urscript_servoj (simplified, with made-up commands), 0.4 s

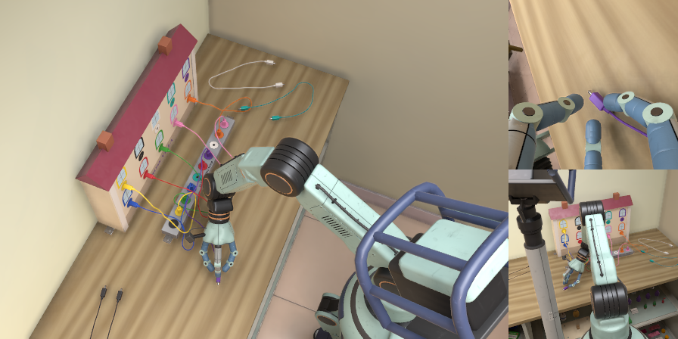R joints 11 49 97 43 61 26, 430 60 838, -24 63 -73, 25 -69 -68, 26, tips 0 -20 147, 18 11 147, -18 10 147. Torso joints 288. Base. Camera 195 581 2420, 14 -47 -87, -93 -36 4
servoj([0.1871, 0.8555, 1.6922, 0.7449, 1.0714, 0.4538])
rq_move(209)
set_thumb([0.000, -0.020, 0.147])
set_index([0.018, 0.011, 0.147])
set_middle([-0.018, 0.010, 0.147])
set_torso([0.288])
set_base([0.000, 0.000, 0.0000])

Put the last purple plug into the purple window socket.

servoj([0.1688, 0.8885, 1.6897, 0.7614, 1.0452, 0.4347])
set_middle([-0.018, 0.011, 0.147])
set_base([0.000, 0.000, 0.0001])
